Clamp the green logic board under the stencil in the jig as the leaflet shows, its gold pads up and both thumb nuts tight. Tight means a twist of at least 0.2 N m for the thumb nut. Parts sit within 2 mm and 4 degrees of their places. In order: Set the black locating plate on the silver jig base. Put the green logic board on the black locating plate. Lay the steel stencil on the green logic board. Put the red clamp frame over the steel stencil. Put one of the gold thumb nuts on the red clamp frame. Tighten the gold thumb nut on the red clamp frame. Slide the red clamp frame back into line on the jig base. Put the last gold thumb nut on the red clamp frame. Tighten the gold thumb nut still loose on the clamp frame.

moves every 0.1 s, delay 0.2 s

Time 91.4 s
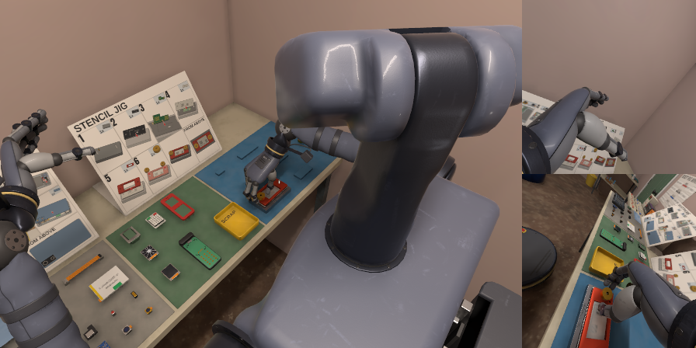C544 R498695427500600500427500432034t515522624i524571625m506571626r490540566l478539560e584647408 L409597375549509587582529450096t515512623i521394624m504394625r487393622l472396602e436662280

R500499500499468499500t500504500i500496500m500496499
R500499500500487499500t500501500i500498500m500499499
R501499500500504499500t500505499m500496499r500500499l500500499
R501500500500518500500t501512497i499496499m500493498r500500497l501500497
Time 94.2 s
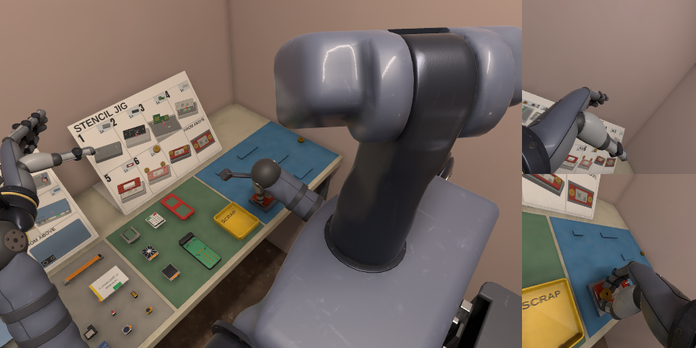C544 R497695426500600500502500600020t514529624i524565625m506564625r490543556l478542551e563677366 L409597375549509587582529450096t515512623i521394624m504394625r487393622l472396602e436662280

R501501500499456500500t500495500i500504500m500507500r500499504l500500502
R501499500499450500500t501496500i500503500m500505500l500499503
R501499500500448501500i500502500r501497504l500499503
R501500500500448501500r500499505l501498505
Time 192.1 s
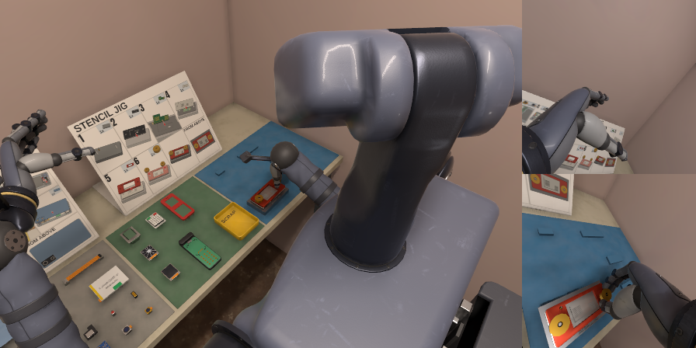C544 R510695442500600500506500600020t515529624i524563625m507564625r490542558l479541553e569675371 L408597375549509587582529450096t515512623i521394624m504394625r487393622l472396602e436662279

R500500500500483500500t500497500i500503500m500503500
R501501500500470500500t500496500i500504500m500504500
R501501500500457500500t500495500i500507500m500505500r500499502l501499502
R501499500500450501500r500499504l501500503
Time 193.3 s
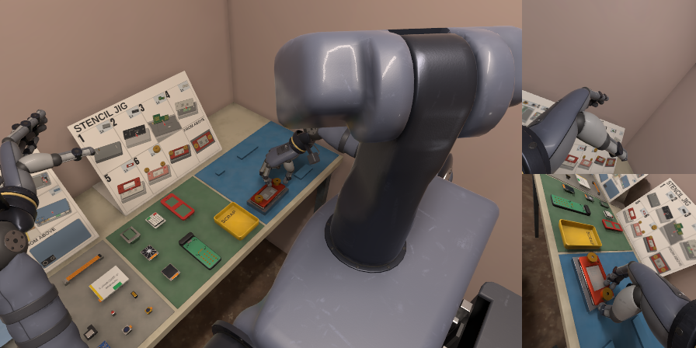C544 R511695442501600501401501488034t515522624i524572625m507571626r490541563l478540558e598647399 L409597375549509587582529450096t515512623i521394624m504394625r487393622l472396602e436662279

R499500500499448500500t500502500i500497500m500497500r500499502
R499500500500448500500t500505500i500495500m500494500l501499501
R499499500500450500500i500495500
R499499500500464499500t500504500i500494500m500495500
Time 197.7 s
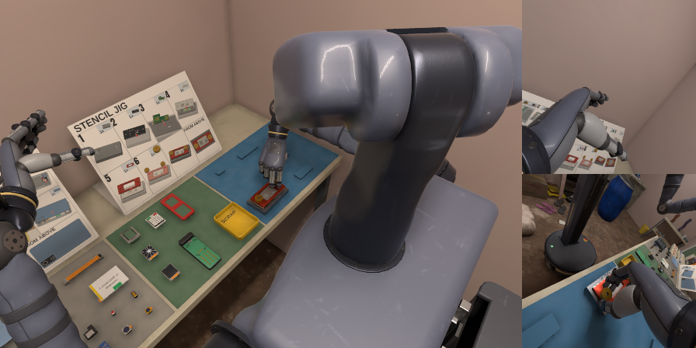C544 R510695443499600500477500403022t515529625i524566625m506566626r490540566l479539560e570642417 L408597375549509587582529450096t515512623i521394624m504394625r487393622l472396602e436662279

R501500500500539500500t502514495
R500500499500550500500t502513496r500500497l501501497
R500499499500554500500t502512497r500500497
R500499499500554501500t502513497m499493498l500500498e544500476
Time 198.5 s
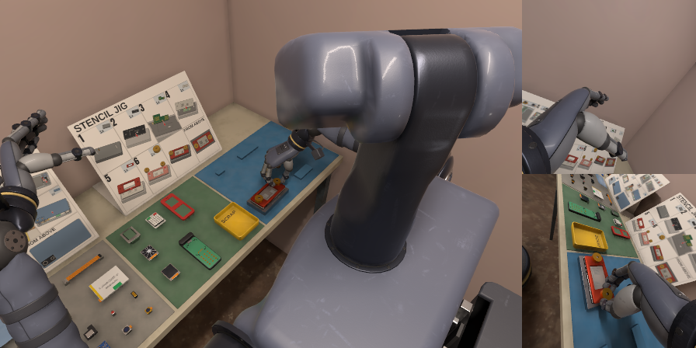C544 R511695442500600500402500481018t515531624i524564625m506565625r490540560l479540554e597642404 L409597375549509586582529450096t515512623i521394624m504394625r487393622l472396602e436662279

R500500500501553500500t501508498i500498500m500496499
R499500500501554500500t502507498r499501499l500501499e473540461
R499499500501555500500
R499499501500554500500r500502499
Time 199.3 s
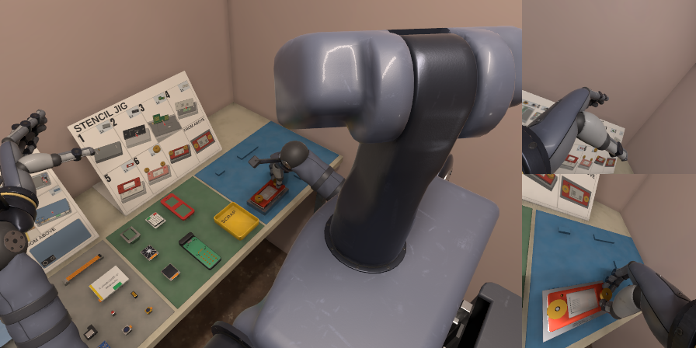C544 R510695442499600500492500600019t515530624i524564625m506564625r490543557l478542551e577673373 L408597375549509587582529450096t515512623i521394624m504394625r487393622l472396602e436662279

Rt502509498m500495498
Rt502510497i500498499r500500499l500500499
Rt501507499i500498500m500497499
R500500500500499500500t500502500i500499500m500499500r500500499l500501500
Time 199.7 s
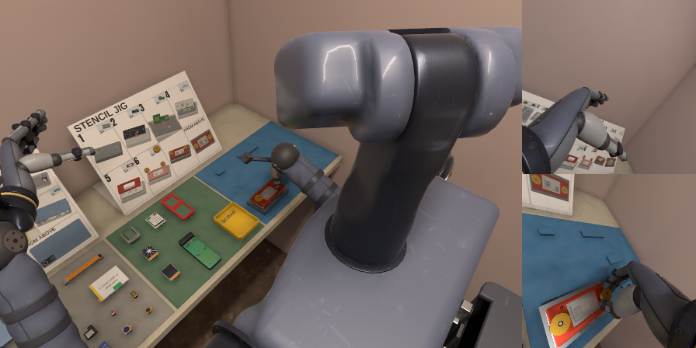C544 R510695442500600500505500600019t515530624i524564625m506564625r490543558l479541552e570675371 L409597375549509587582529450096t515512623i521394624m504394625r487393622l472396602e436662279

R500500500500496500500t499499500i500501500m500501500r500500501l500500501
R500501500500489500500t500497500i500503500m500503500r500500501
R500501500500480500500t500496500i500504500m500504500
R501500501500466500500t500495500i500505500m500505500
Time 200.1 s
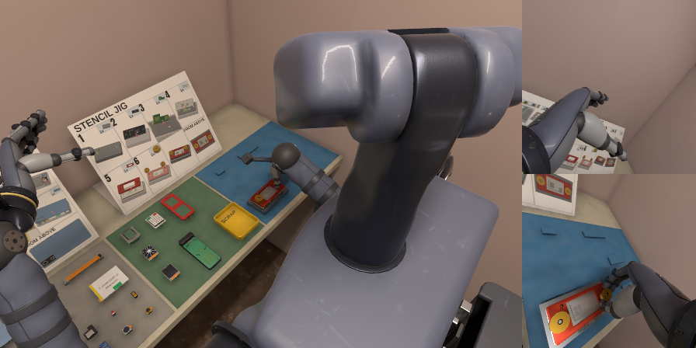C544 R510695442500600500503500600020t515529625i524564625m506565626r490542557l478542552e570675371 L408597375549509587582529450096t515512623i521394624m504394625r487393622l472396602e436662279

R501500500499454500500t500495500i500504500m500504500r500500502l500500502
R501500500499449500500l501498505
R501500500500448501500r500497504
R501499500500448501500r500498504l500500503
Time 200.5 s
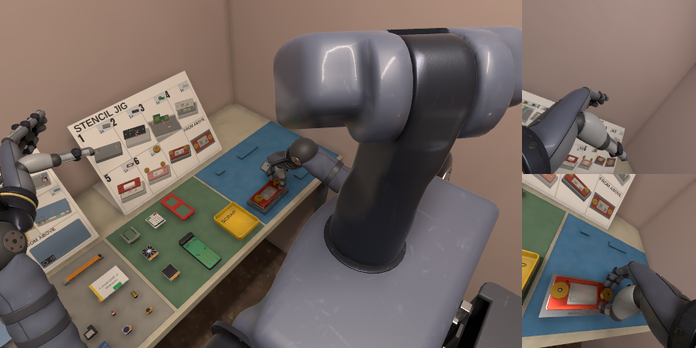C544 R510696442501600500446501584032t515523625i524570625m506571626r490542559l478541554e585668377 L408597375549509586582529450096t515512623i521394624m504394625r487393622l472396602e436662279

R501499500500449501500r500498504l500500502e519460539
R500499501499449501500i500501501r500500502e502470535
R500499502499449501500r500500502l501499502
R500499501499449501500r500500502
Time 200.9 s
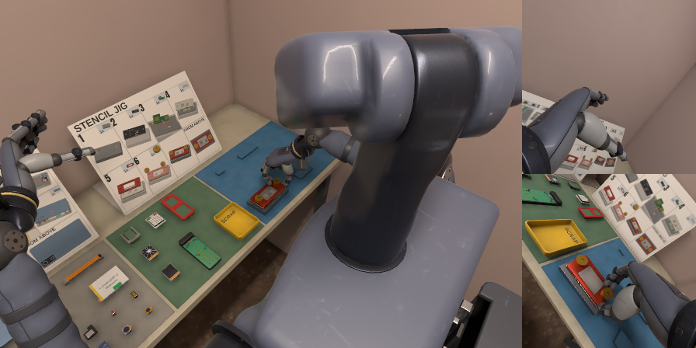C544 R511696442501600501405501530034t515522625i524570625m506571626r490540563l478540558e600651393 L409597375549509587582529450096t515512623i521394624m504394625r487393622l472396602e436662279

R500500500499448501500
R499500501500448500500
R499499500500448500500t500506500i500492500m500494500
R499499500499448500500
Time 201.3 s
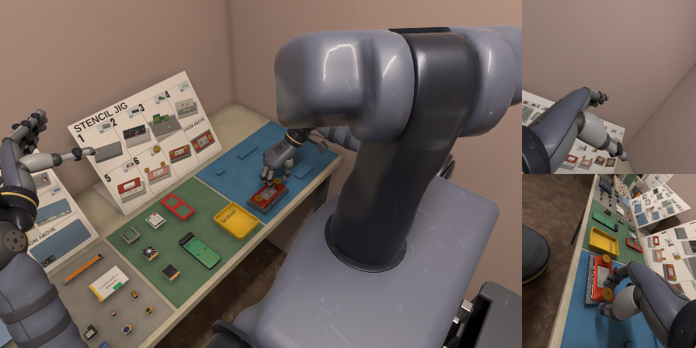C544 R511696442500600500416500445034t515522625i524571626m506571626r490540566l479539560e591644406 L409597375549509587582529450096t515512623i521394624m504394625r487393622l472396602e436662279

R499499500499453500500t500506499i500493499m500494499
R499499500500470499500t501504499i499496499
R500499500500488499500t501509498i499494498m500496498r500501498l500500498e491495506
R501500500500505499500t501513497i499491498m500495498r500500497
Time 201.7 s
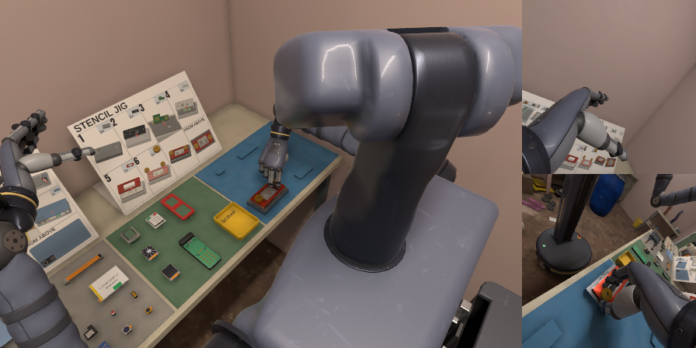C544 R510696442499600500473500404021t515529624i524565626m506565625r490540566l479539560e572643415 L408597375549509587582529450096t515512623i521394624m504394625r487393622l472396602e436662279

R501500500500520500500t500508498i499494498m500497499l501500497e518497497
R501500499500536500500t501508498i499493498r500500497
R501500499500548500500r500500497l501501497e542504482
R501500499500553500500t503508498i499494498r500500497
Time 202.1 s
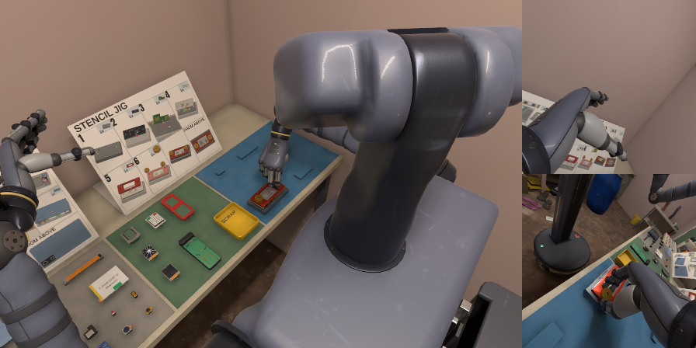C544 R510696442500600500457500409018t513531624i524564626m506564625r490540563l479539557e574641416 L408597375549509586582529450096t515512623i521394624m504394625r487393622l472396602e436662279

R501500500500554500500t504508498r500500497l500500498
R501500500500554500500r500500497l500500498
R500499499500552501500e531506472
R500499498500550501500t503507498r499501498l500501498e517526463
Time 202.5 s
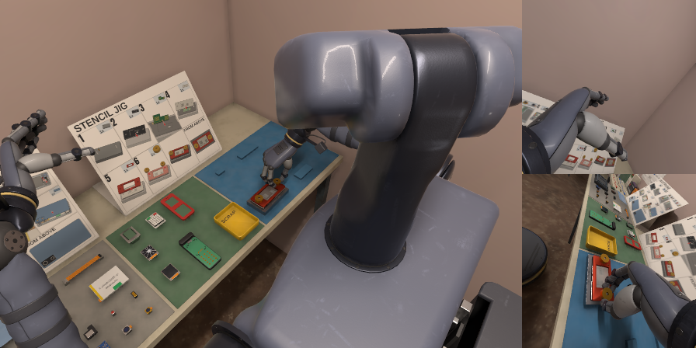C544 R510696442501600500405501468018t514531624i525564625m506564625r491540559l479540554e592641408 L408597375549509586582529450096t515512623i521394624m504394625r487393622l472396602e436662279

R500500499501550501500e505533461
R499500499501552500500
R499499499500554500500r500502499l500501499e479541462
R499499499500554500500
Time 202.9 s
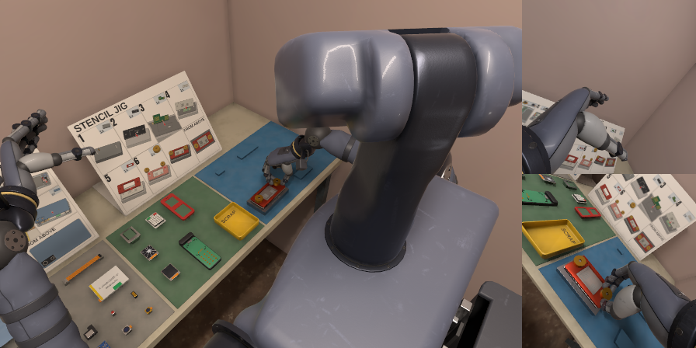C544 R511696442500600500409500542018t514531624i525564625m506564625r490541557l479541552e601649394 L409597375549509586582529450096t515512623i521394624m504394625r487393622l472396602e436662279

R499499500501554500500t504508498i498493498m500497499
R499499500501552499500
R499499500500548499500t503508498i499494499r500501500
R499499500500530499500t501503499i500498499m500499499
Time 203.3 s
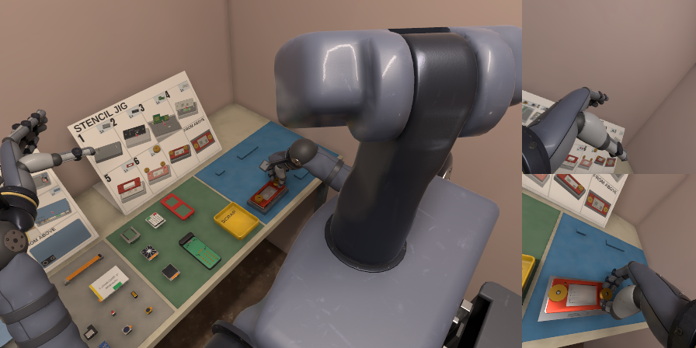C544 R510696442499600500469500595018t515530624i524564625m506563624r490542556l478542551e587667378 L409597375549509587582529450096t515512623i521394624m504394625r487393622l472396602e436662279

R499499500501509499500t499500500i500501500m500501500r500499500
R500499500501494500500t500498500i500502500m500502500r500499500
R500499499500484500500t500497500i500504500m500504500
R500500500500470500500t500496500i500504500m500505500
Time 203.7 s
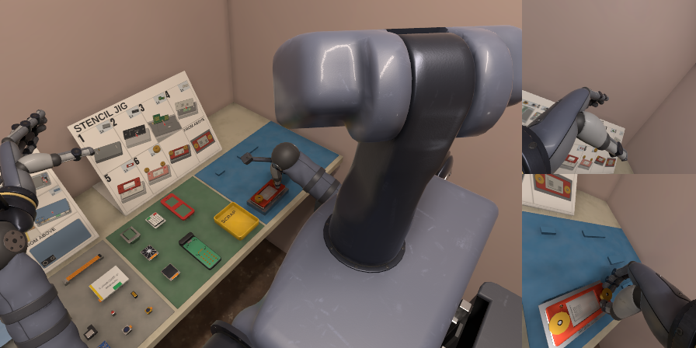C544 R510696442500600500502500600021t514529624i524565625m506564624r490542556l478542551e573673374 L408597375549509586582529450096t515512623i521394624m504394625r487393622l472396602e436662279

R501501500500457500500t500495500i500505500m500506500r500500503l500500502
R501500500500450500500t501496500m500504501r500499504l500499503
R501499500500448500500r500497504l501497504
R501499500499449501500r500499506l501498505
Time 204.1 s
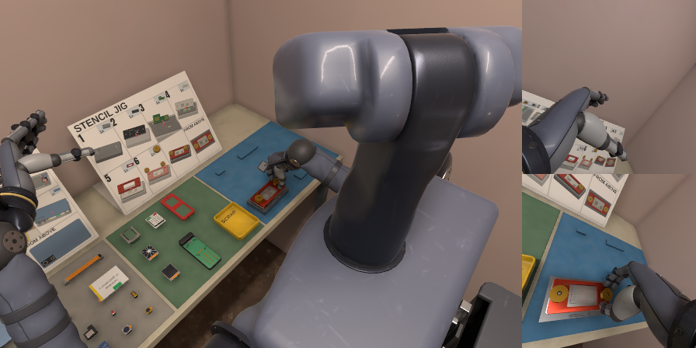C544 R510696442501600500451500587031t514524624i524570625m506570624r490542558l478541552e586667378 L408597375549509587582529450096t515512623i521394624m504394625r487393622l472396602e436662279

R501500501499451501500l500500503
R500500501499451501500l500500503e506466534
R500499501499451501500r500500502
R500499501500451501500e480491525
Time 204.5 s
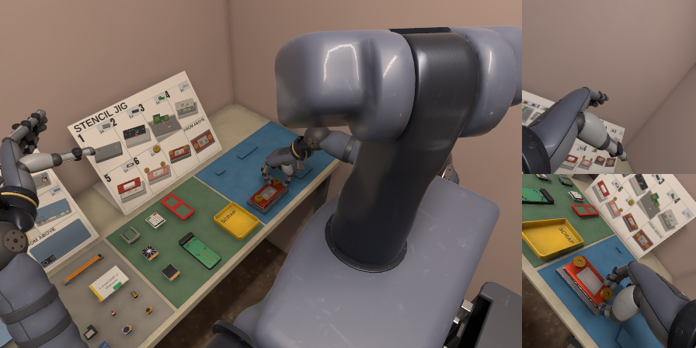C544 R511696442501600500404501528034t515523624i524571625m506571625r490540564l478540557e601648394 L409597375549509587582529450096t515512623i521394624m504394625r487393622l472396602e436662279

R500500501500450501500l500500501
R500500500499448500500
R500499500499448500500i499499500m500499500
R499499500499448500500t500504501i499494500m500495500
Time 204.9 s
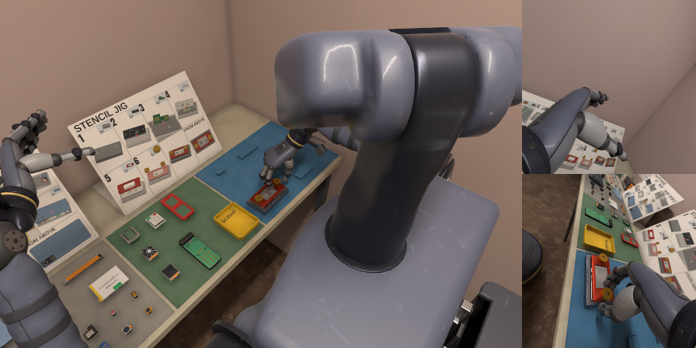C544 R511696442500600501411501454034t515523624i524571625m506571625r490540566l478539559e593643406 L409597375549509587582529450096t515512623i521394624m504394625r487393622l472396602e436662279

R499500500500449500500
R499499500500461499500t500504500i500494500m500495500
R500499500500479499500t500503500i500499500m500498500
R501500500500497499500t501508498i500496499m500497499
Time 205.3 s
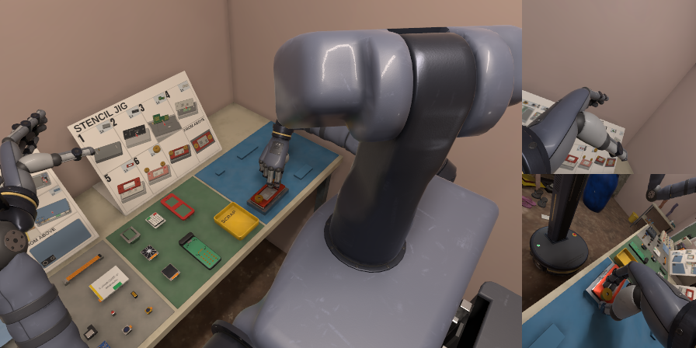C544 R510696442499600500468500405026t515526625i523566626m506567625r490540566l478539559e575642415 L408597375549509587582529450096t515512623i521394624m504394625r487393622l472396602e436662279

R501500500500512499500t501515496i499493498m500494498r500500497l501500498
R501500500500528500500t501515495i499492497m500493497
R501500499500544500500i499493498r500500497l501501497
R500500499500552500500t502514496i499492498m499492497r500500497
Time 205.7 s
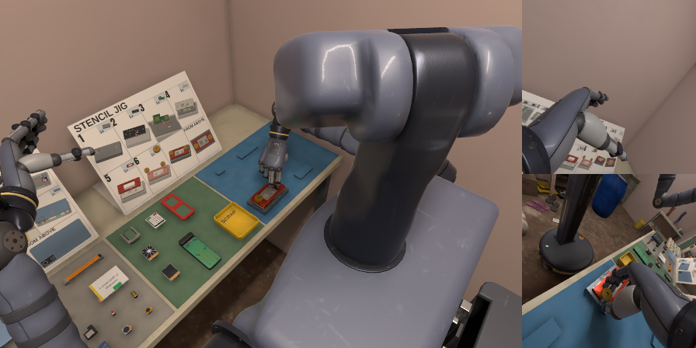C544 R510696442500600500470500405019t515530624i524564625m506564625r490540565l479539559e572642416 L408597375549509587582529450096t515512623i521394624m504394625r487393622l472396602e436662279

R500499499500554500500t503516495i499491498l500500498
R500499500500553501500t503517495m499491497r500500497l500500498
R500500500500552501500t503516495m500492497r500500497l500500498e536500475
R499499499501551500500t502514497i499493498m500493498l500501498e521520465
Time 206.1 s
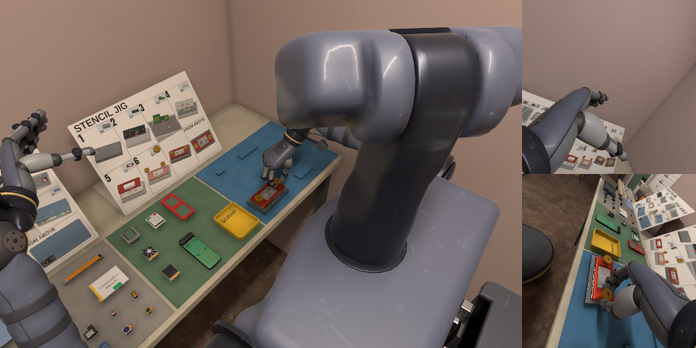C544 R511696442501600500409501459018t514531623i524563625m506564625r491540561l479540555e590642408 L409597375549509586582529450096t515512623i521394624m504394625r487393622l472396602e436662279

R499499499501551500500t502512497i499494498m500494498r500501498l500501498e505537457
R500500500500552500500t502510497i499495498m500495498l500501498e494540457
R500500500500553500500t502508498i499496499m500496499r499501498l500501498
R499500500500554500500t502507498i499496499m500497499r499501499
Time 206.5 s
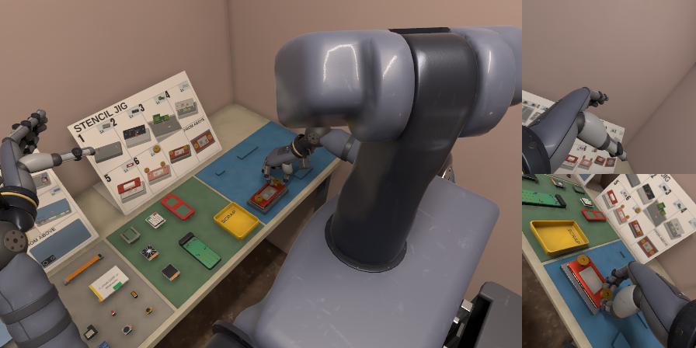C544 R510696442500600500406500535018t515531624i524562625m506564625r491541558l479541553e600650394 L409597375549509586582529450096t515512623i521394624m504394625r487393622l472396602e436662279

R500500500500555500500m500496498
R500500500500553499500t501506498r500502499 L500500501
R499500500500549498500
R499499500500538499500t500506499i499496499m500497499
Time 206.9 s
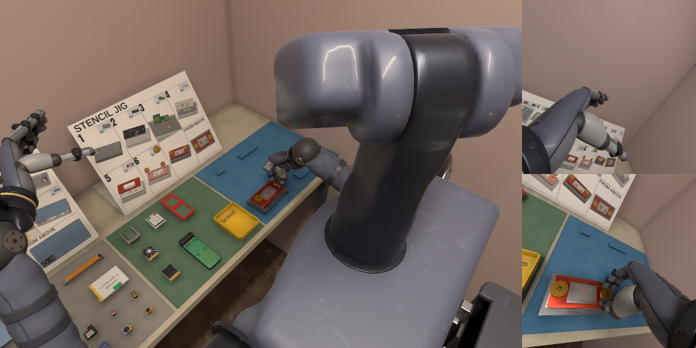C544 R510696442499600500463500593019t516530624i524563625m506564625r490541557l478542551e588667377 L408597375549509587582529450096t515512623i521394624m504394625r487393622l472396602e436662279

R500499500501518499500t501509498i499495499m500496499
R500499500500504499500 L502499499
Rt501507498i499497499m500497499 L502499499
Rt501506499
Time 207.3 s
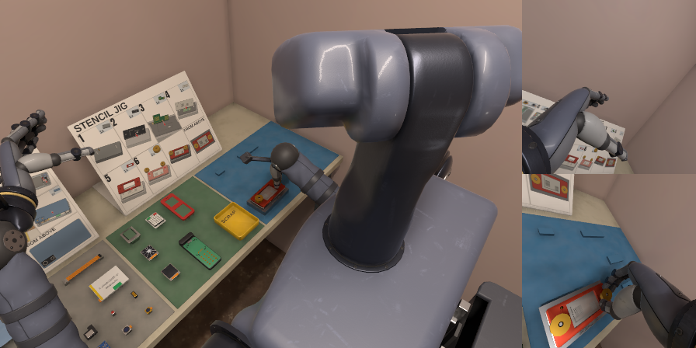C544 R510696442500600500506500600019t515530624i524562625m507564625r490543556l478542551e570675371 L408597375549509587582529450096t515512623i521394624m504394625r487393622l472396602e436662280

R500500500t500503499i499499499m500498499
R500500500501498500500t500501500i500499500m500499500
R500500500500493500500t500499500i500501500m500501500
R501500500500486500500t500498500i500503500m500503500
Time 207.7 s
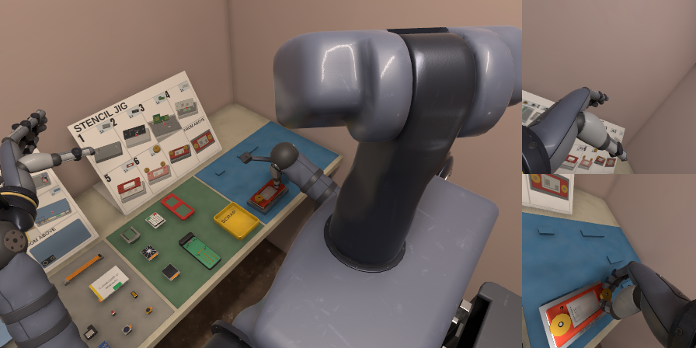C544 R510696442500600500505500600019t515529624i524563625m507564625r490543556l478542551e570675371 L408597375549509587582529450096t515512623i521394624m504394625r487393622l472396602e436662279

R501501500500476500500t500497500i500504500m500504500
R501501500500462500500t500494500i500508500m500506500r500499502l500499501
R501500500500452500500t500495500i500506500r500498504l500499503
R501499500500449501500r500499503l500499503
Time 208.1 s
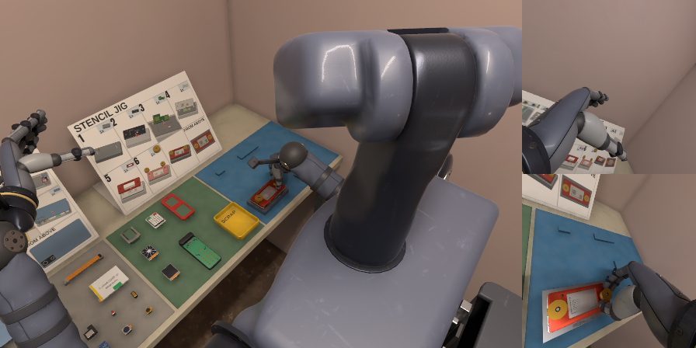C544 R510696442501600500476500597026t516526624i524567625m507568625r490543556l478542551e577672373 L408597375549509586582529450096t515512623i521394624m504394625r487393622l472396602e436662279

R500499500499448501500t499499500r500499506l501498506
R500500500499448501500l500500503e527459539
R500500501499449501500r500499505l500500503
R500499501500449501500r500500502l500500502e497473534
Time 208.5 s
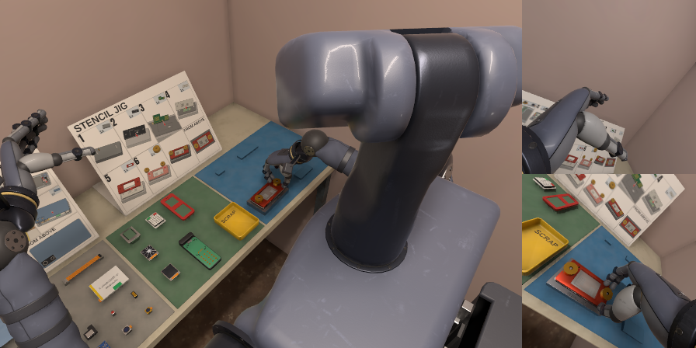C544 R510696442501600500420501560034t515522624i524572625m507571625r490541560l478540555e597658386 L409597375549509586582529450096t515512623i521394624m504394625r487393622l472396602e436662279

R500499501500449501500r500500502
R500499501499448501500
R500499501499448501500l501500501
R499499500499448500500
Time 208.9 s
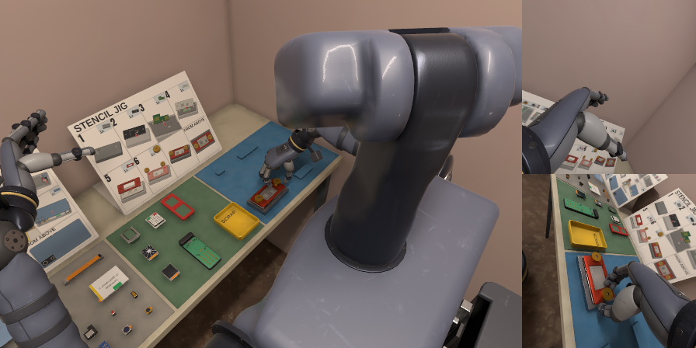C544 R511696442501600501403501476035t515522624i524572625m507571625r490540565l478539559e597645401 L409597375549509587582529450096t515512623i521394624m504394625r487393622l472396602e436662279

R499500500500448500500t500505500i500495500m500495500
R499499500500449500500
R499499500499458499500t500505500i500495500m500495500
R500499500499475499500t500504500i500495500m500495500
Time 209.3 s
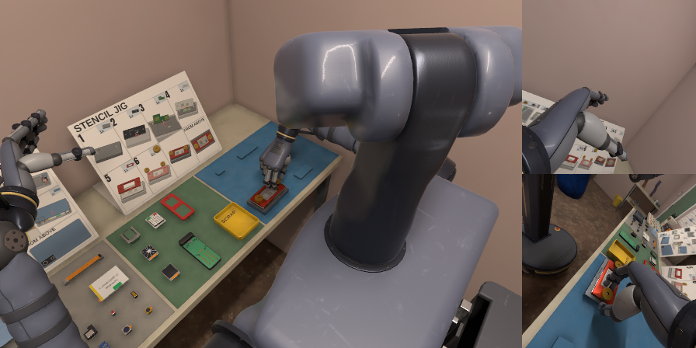C544 R510696442499600501449500414030t515524624i524569625m507569625r490540566l479539559e580644412 L408597375549509587582529450096t515512623i521394624m504394625r487393622l472396602e436662279

R500500500500494499500t500501500i500499500m500499500e497494504
R501500500500510500500t501508498i499496499m500497499r500500499l500500499
R501500500500525500500t501515495i499493498m499494497r500500497l500500497
R501500499500540500500t502517494i499491497m499492496
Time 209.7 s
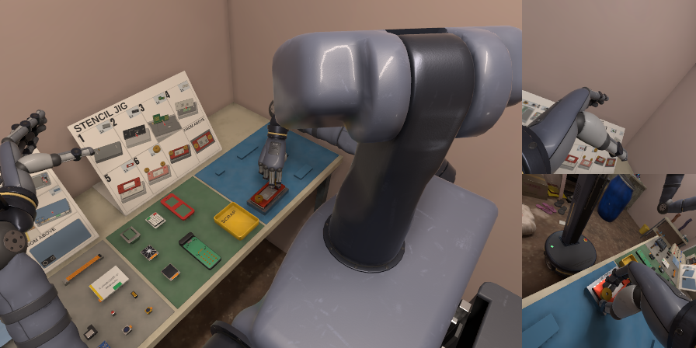C544 R510696442500600500475500403022t515528624i524565625m507565625r490540566l479539559e570641417 L408597375549509587582529450096t515512623i521394624m504394625r487393622l472396602e436662279

R501500499500550500500t502517495i499491497m499491497r500500497l501500497
R500499499500554500500i498491497r500500497l501501498e546500478
R500499499500554500500t503517495l501501498
R500499499501554501500t503516495r500500497l500500498e538499475
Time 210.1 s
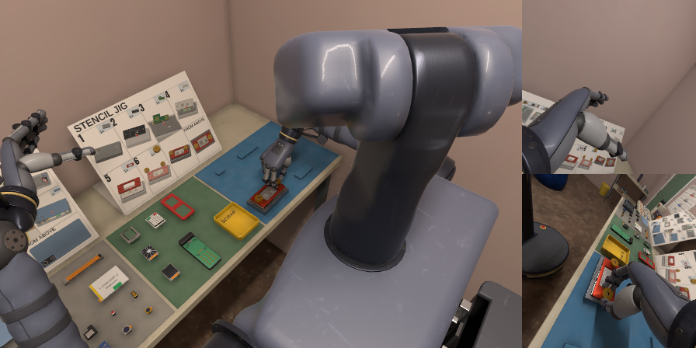C544 R511696442501600500422500437017t514532623i524564625m506563624r490540562l479539556e584642412 L409597375549509586582529450096t515512623i521394624m504394625r487393622l472396602e436662279

R499499499501553501500t503514496i499492498m501493498l500500498e524520464
R499499499500552501500t502513496i499493498m501494498r500500497l500500498e506540454
R500499499500553500500t502512496m500495498l500501498e494542455
R499500499501554499500t502510497i499494499m500495498r500501498
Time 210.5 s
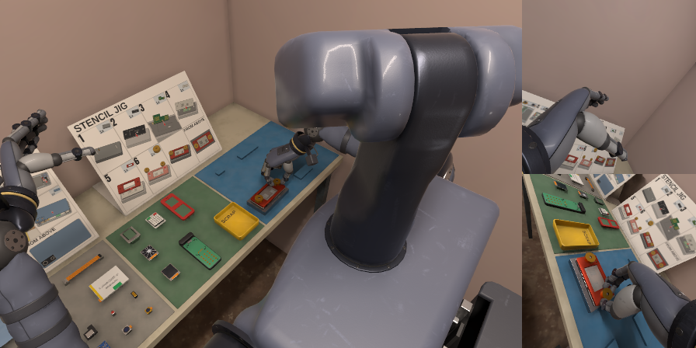C544 R510696442500600500401500514017t515531624i524564625m506563625r490540559l479540553e600645399 L409597375549509586582529450096t515512623i521394624m504394625r487393622l472396602e436662279

R499500500501554500500t502509498i499495499m500495498l500501499e469541461
R499499500501554500500r499501499l500501499
R499499500500553499500t502509498m500496499r499501499
R499499500500550499500t501508498
